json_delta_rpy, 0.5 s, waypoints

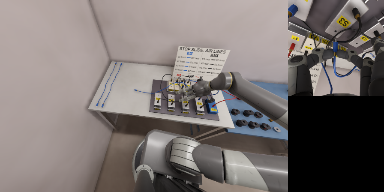R 492 -67 944, 31 34 -89, -64 77 7, 4, tips 0 -17 159, 30 95 176, 0 11 161, -30 94 176. Base. Head 13 57. Camera 8 171 1545, 53 12 -84, 22 -98 0

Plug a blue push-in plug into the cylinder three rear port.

{"arm": {"position": {"x": 2.9, "y": 2.9, "z": -20.9}, "rotation": {"roll": 2.5, "pitch": -3.2, "yaw": -0.1}, "grip": 0.00, "thumb": {"thumb_x": 0.0, "thumb_y": 15.0, "thumb_z": -10.0}, "index": {"index_x": 0.0, "index_y": -3.0, "index_z": 1.0}, "middle": {"middle_x": 0.0, "middle_y": -24.0, "middle_z": -16.0}, "ring": {"ring_x": 0.0, "ring_y": -3.0, "ring_z": 1.0}}, "base": {"forward": -0.1, "left": 0.0, "turn_left": 0.0}}
